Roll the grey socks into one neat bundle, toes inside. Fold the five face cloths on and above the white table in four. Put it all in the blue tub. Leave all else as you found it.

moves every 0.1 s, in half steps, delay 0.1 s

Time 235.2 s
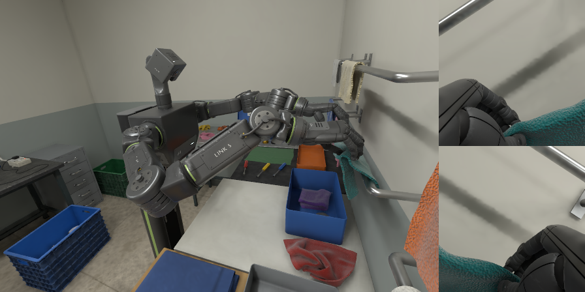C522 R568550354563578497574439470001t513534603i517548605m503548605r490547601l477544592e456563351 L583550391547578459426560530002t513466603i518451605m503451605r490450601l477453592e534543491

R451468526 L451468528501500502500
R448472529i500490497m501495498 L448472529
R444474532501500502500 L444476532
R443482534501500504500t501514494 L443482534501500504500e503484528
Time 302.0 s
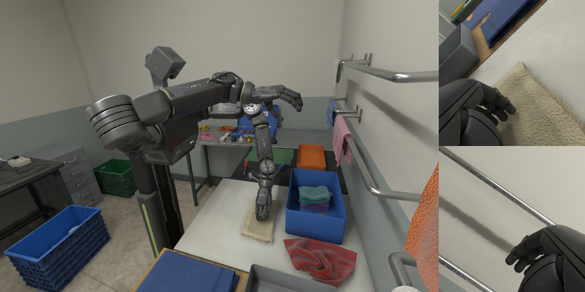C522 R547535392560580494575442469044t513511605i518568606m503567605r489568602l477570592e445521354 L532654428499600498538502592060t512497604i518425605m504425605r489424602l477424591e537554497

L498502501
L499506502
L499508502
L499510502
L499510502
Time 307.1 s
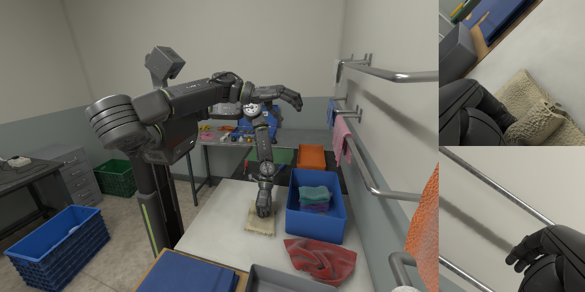C522 R547535393560580494575442469044t513511605i518568606m503567605r489568602l477570592e445521354 L532656428499600498538502592007t513477605i516457605m503457605r490461602l477460591e537556496

hold
hold
L499504502
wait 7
L499500502498498501500
L499496502496494501500
L499488504494488502500
L499480504492484502500
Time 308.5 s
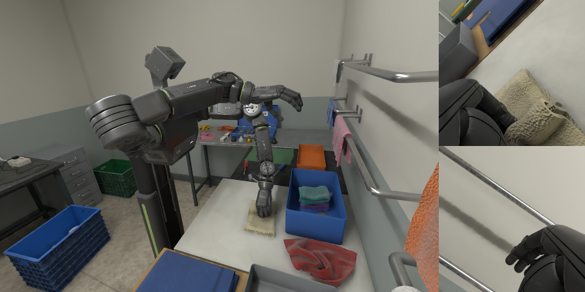C522 R547535392560580494575442469044t513511605i518568606m503567605r489568602l477570592e445521354 L532655428499600498537502593007t513477605i516457605m504458606r490461602l477460591e537556497

L500472506490482503500
L500464508490480503500t502478493
L500458508488478503500i501512495
L501454510488476503500
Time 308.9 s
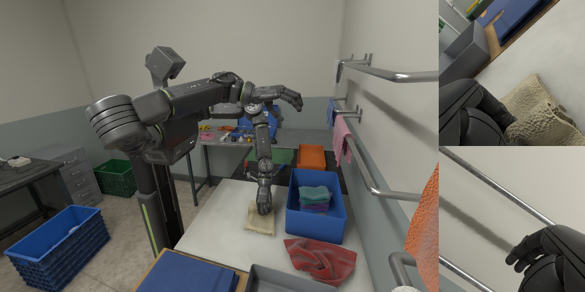C522 R547535392560580495575442469044t513511605i518568606m503567605r489568602l477570592e445521354 L532652428499600493528507596006t513476605i516457605m504457606r489460603l477460591e538554502

L501450510490472503500
L503448512492470502500
L504442514494464502500
L504438515496458501500t501477492m500509496
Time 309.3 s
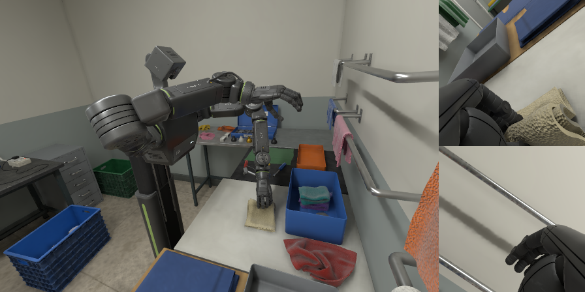C522 R547535393560580495575442469044t513511605i518568606m503567605r489568602l477570592e445521354 L533644429499599488514513598005t514476605i522459605m504457606r489460603l477460591e539551510

L505432519498456501500e494444524
L508428523500454500500e491436519
L511424524500454500500
R499498502 L511424526500454500500
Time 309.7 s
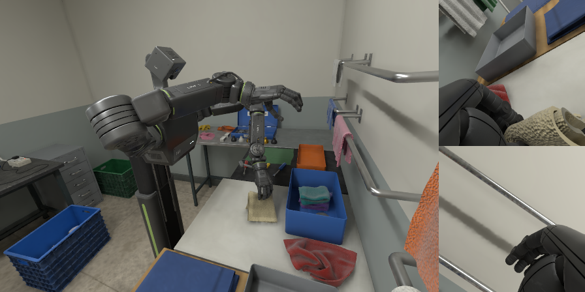C522 R547535393560580495575442469044t513511605i518568606m503567605r489568602l477570592e445522354 L534634432502599486490514599005t513476605i522459605m504457606r489460603l477460591e539543515

L514424529502454501500e483436529
L515422531502454501500e482444532
L519420532505456503500e481450538
L519416532505456503500e480456543
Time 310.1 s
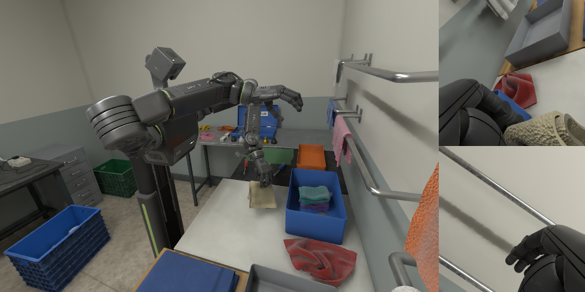C522 R548535393560580494575442469044t513511605i518568606m503567605r489568602l477570592e445522354 L537621436505599487465514593005t512476605i522459605m504457606r489460603l477460591e536533520

L523416533507458502500e481462544
L526418536507458504500e482470548
L531424537507458504500e486486547
L533432539507458504500t503476492e489496544
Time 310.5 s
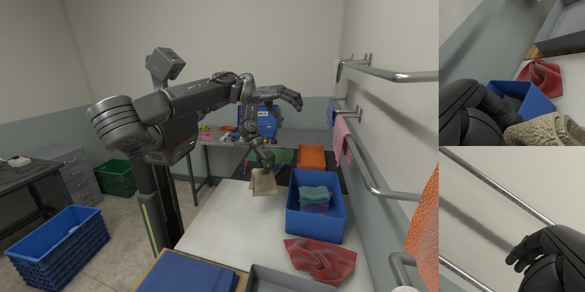C522 R548535393560580495575442469044t513511605i518568606m503567605r489568602l477570592e445522354 L541608441506599491444510582005t511476605i522459605m504457606r489460603l477460591e533526528

L541440539508458506500e489492536
L550446538508460508500e488484524
L561452535506462509500e489484520
L570456531507464511500i494510496e495498514
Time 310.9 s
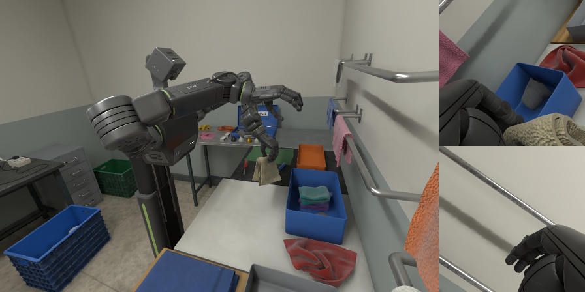C522 R548535393560580494575442469044t513511605i518568606m503567605r489568602l477570592e445522354 L547598448504600497426505567005t511476605i522460605m504458606r489460603l477460591e531525534

L576466527509466510500e501506504
L577476523509468510500i496512495e505506495
L579488518508474512500e508508483
L580496512508480512500e510510477
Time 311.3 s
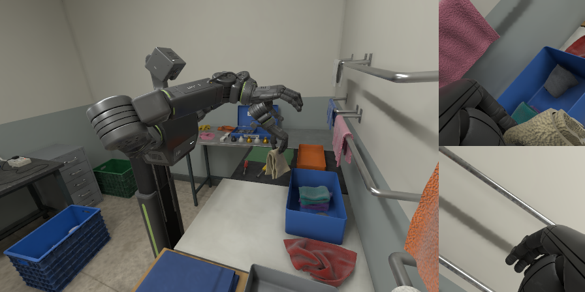C522 R548535393560580494575442469044t513511605i518568606m503567605r489568602l477570592e445522354 L559592452498600501414498551005t510476605i515458605m504458606r489460603l477460591e530524536

L581500507508484512500e514514469
L578504504508486512500e515516463
L570508498506488513500e516518458
L561510494506490513500
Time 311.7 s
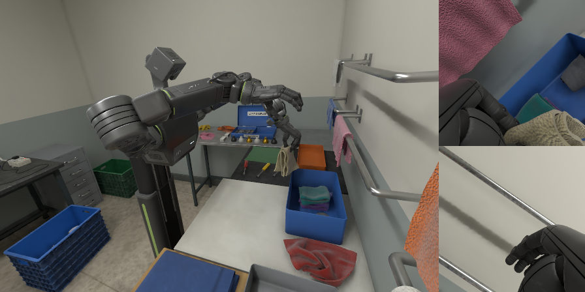C522 R548535393560580494575442469044t513511605i518568606m503567605r489568602l477570592e445522354 L572592454490599505410489542005t511476605i517459605m504458606r489460603l477460591e532526532

L551518490506494513500
L547526489506496513500
L541536489506498513500
L533544491506500513500
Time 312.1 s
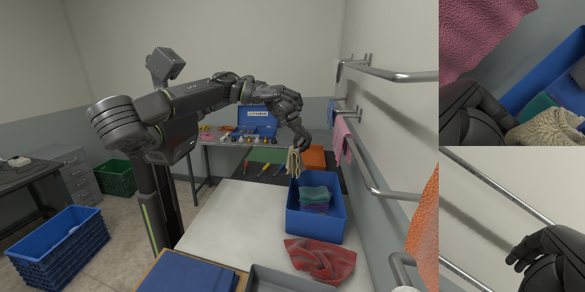C522 R548535393560580494575442469044t513511605i518568606m503567605r489568602l477570592e445522354 L581595452481598507410480538005t511477605i517459605m504458606r489460603l477460591e535530525

L521548494506500513500
L512550497506500513500
L504550499506500513500
L498552501506500515500
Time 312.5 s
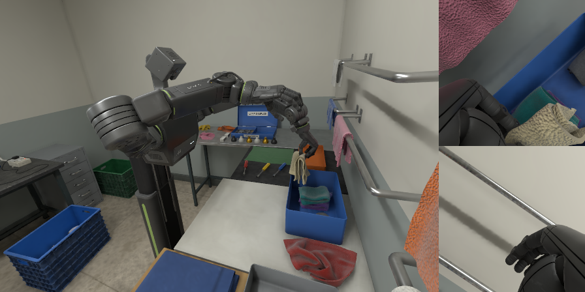C522 R548535393560580494575442469044t513511605i518568606m503567605r489568602l477570592e445522354 L586602451474596511411472537005t511477605i517459605m504459606r489460603l477460591e537536519

L495552503506500515500
L493550504506500513500
L493542504505500511500e503524474
L490534503504500507500e503518479
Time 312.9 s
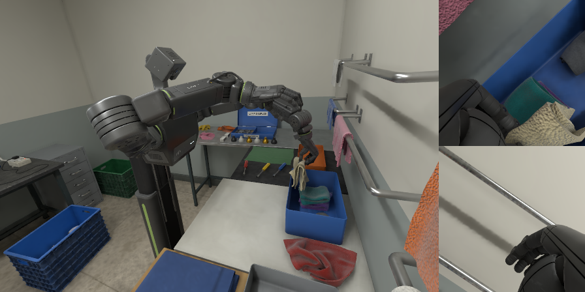C522 R548535393560580494575442469044t513511605i518568606m503567605r489568602l477570592e445522354 L586610451466593514414463536005t511477605i517459605m504459606r489460603l477460591e538542515

L493520504
hold
L497502503501500502500
hold
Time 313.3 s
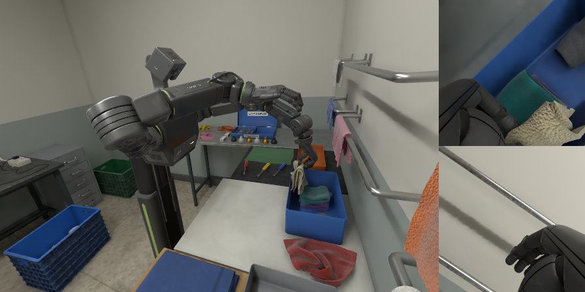C522 R548535393560580494575442469044t513511605i518568606m503567605r489568602l477570592e445522354 L584615452463592515415460535005t511477605i517459605m504459606r489460603l477460591e539544513

hold
hold
hold
hold
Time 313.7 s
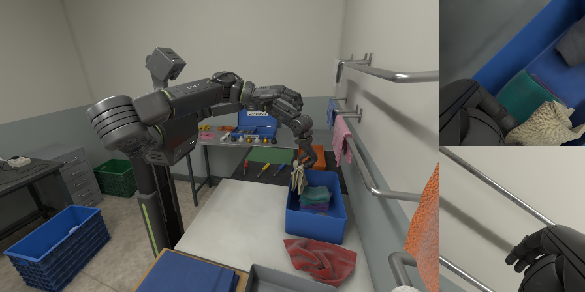C522 R548535393560580494575442469044t513511605i518568606m503567605r489568602l477570592e445522354 L585615452462591516416459535005t511477605i517459605m504459606r489460603l477460591e539544513

hold
hold
hold
hold
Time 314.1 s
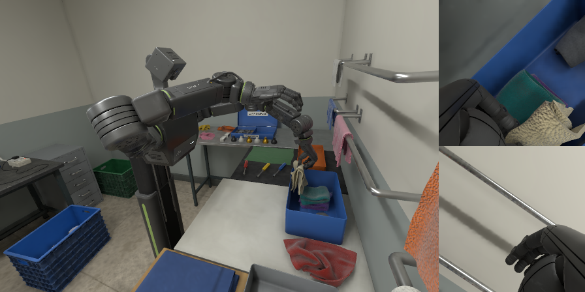C522 R548535393560580494575442469044t513511605i518568606m503567605r489568602l477570592e445522354 L584615452462591516416459535005t511477605i517459605m504459606r489460603l477460591e539544513

hold
hold
hold
hold
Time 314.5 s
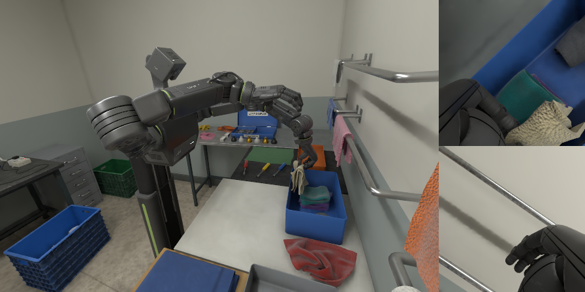C522 R548535393560580494575442469044t513511605i518568606m503567605r489568602l477570592e445522354 L584615452462591515416459535005t511477605i517459605m504459606r489460603l477460591e539544513

hold
hold
L495504503
L491510506501500502500
L490518509503500505500
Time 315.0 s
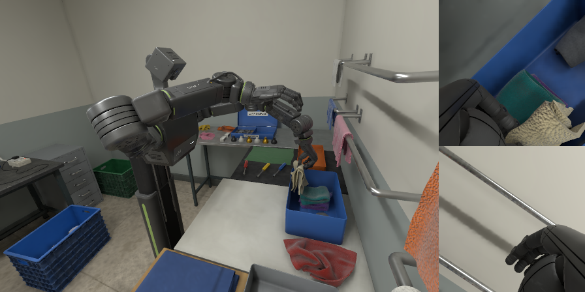C522 R548535393560580494575442469044t513511605i518568606m503567605r489568602l477570592e445522354 L584615452462591515416459535005t511477605i517459605m504459606r489460603l477460591e539544513

L492524510
L503528505
L516528500
L527522493
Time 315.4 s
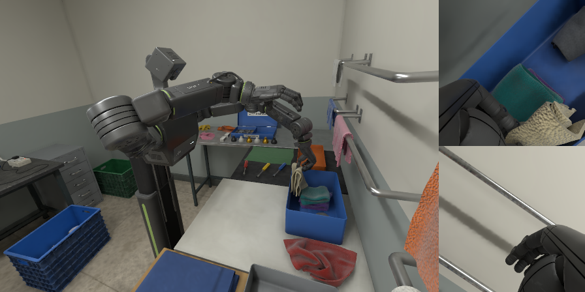C522 R548535393560580494575442469044t513511605i518568606m503567605r489568602l477570592e445522354 L584619453460590517417457535005t511477605i517459605m504459606r489460603l477460591e539546513

L532514489499500496500
L536508486497498495500
L538506486496498493500
L538508486495500491500
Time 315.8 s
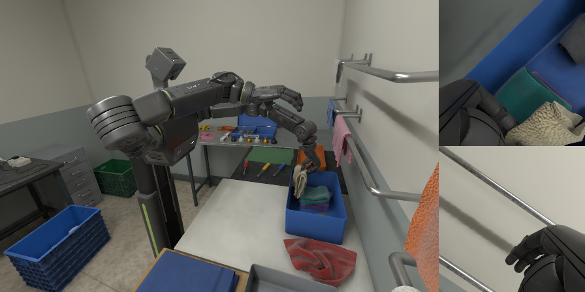C522 R548535393560580494575442469044t513511605i518568606m503567605r489568602l477570592e445522354 L589622451461591516416458535005t511477605i517459605m504459606r490460603l477460591e539551508

L537510484495500489500
L536512486497500488500
L536514486496500486500
L534518487494500487500
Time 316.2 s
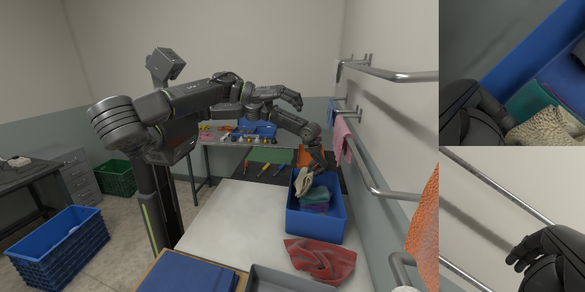C522 R548535393560580494575442469044t513511605i518568606m503567605r489568602l477570592e445522354 L596624448465593514414463535005t511477605i517459605m504459606r489460603l477460591e538555502

L532520487494500485500
L530522488494500485500
L530524490493500481500
L527528491492500479500
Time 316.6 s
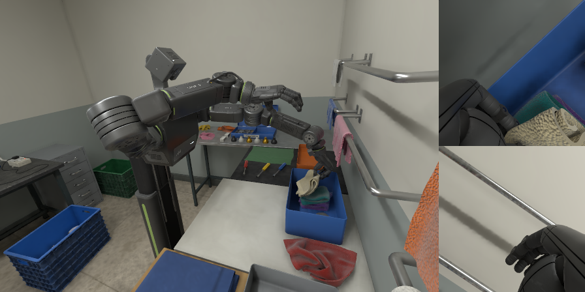C522 R548535393560580494575442469044t513511605i518568606m503567605r489568602l477570592e445522354 L602627446472595511412470537005t511477605i517459605m504459606r489460603l477460591e537560497

L523530492492500477500
L515532494489500476500
L510530497489500474500e507504519
L506526498490500478500e503498518
